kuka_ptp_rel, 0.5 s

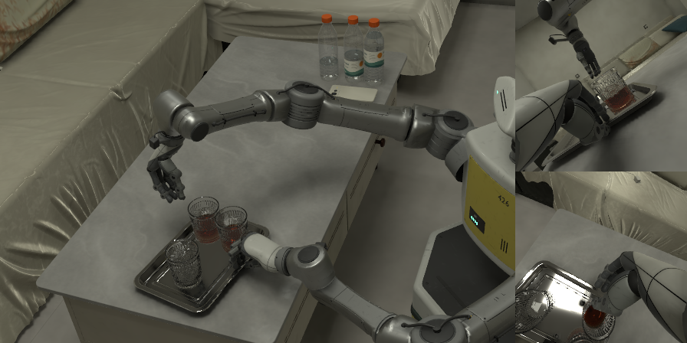R joints 98 52 -71 50 88 -98 78, 787 -370 601, -14 44 -89, 51 -74 -45, 19, tips 16 33 134, 25 68 135, 6 68 135, -11 69 132. L joints 83 30 -83 92 7 -22 84, 691 -204 477, 35 -51 -78, -44 65 -62, 4, tips 16 -35 134, 25 -55 134, 7 -56 134, -11 -54 131. Torso joints 98. Camera 1039 1038 1754, -25 -75 -62, -92 39 -10

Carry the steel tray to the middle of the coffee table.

R: GRIP(19.1)
L: PTP_REL {A1 -0.44, A2 -0.15, A3 0.26, A4 0.28, A5 -0.54, A6 -0.68, A7 0.06}
L: GRIP(0.0)
